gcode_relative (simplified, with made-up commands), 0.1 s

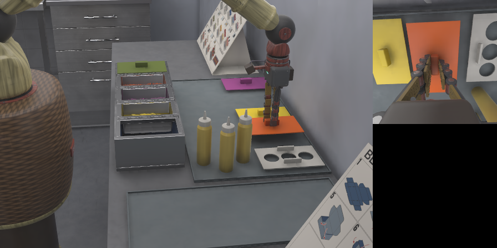R 798 74 65, 1 0 -100, 4 -100 0, 15. Base. Camera 424 -1225 749, 8 88 -47, 100 -8 1

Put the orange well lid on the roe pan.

G91 G1 X-18.6 Y11.0 Z11.0 A0.0 B0.0 C0.0 S8.7
